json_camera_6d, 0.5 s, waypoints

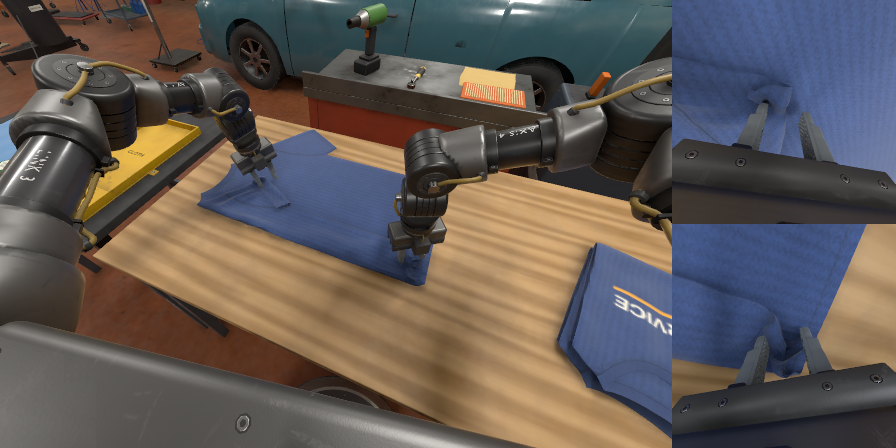R 183 76 618, 13 60 79, 98 -18 -3, 40. L -215 -139 789, 14 53 83, 80 -56 22, 40. Base. Head 12 52. Camera 560, 0 -62 -78
{"right": {"position": [0.183, 0.076, 0.618], "rotation": [-0.127, -0.778, 0.616, 0.983, -0.182, -0.029], "gripper": 0.040}, "left": {"position": [-0.215, -0.139, 0.789], "rotation": [-0.580, -0.636, 0.509, 0.802, -0.556, 0.218], "gripper": 0.040}, "base": [0.000, 0.000, 0.000], "head": [0.202, 0.899]}

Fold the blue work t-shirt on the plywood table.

{"right": {"position": [0.186, 0.079, 0.622], "rotation": [-0.126, -0.778, 0.616, 0.983, -0.182, -0.029], "gripper": 0.040}, "left": {"position": [-0.213, -0.137, 0.794], "rotation": [-0.580, -0.636, 0.510, 0.802, -0.556, 0.218], "gripper": 0.040}, "base": [0.000, 0.000, 0.000], "head": [0.201, 0.899]}
